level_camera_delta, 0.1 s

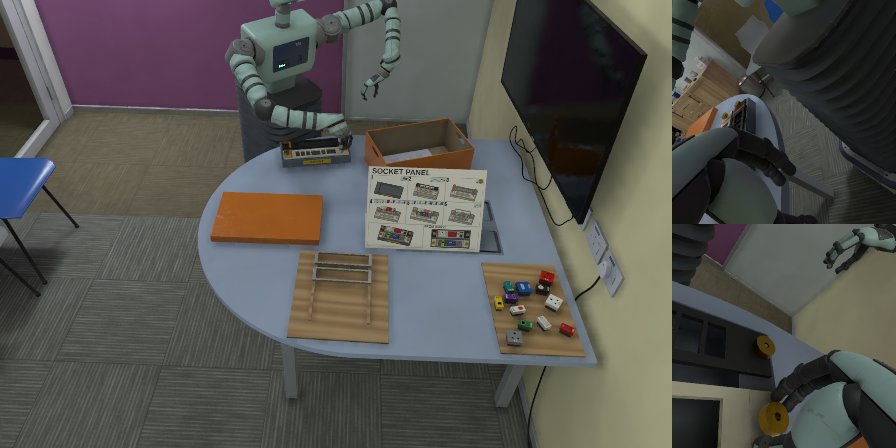R 61 1358 1944, 0 100 -1, 53 1 85, 31, tips 12 17 105, 20 61 106, 5 62 105. L 182 1288 2261, 0 100 0, 89 0 45, 37, tips 13 -14 104, 20 -64 106, 5 -64 105. Base. Camera 1419, 1 68 73, 100 -2 0

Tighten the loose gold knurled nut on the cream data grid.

R500499502501461500490t500505500i500493500m500495500 L500500500500500500501t500500500i500500500m500500500 B500500500
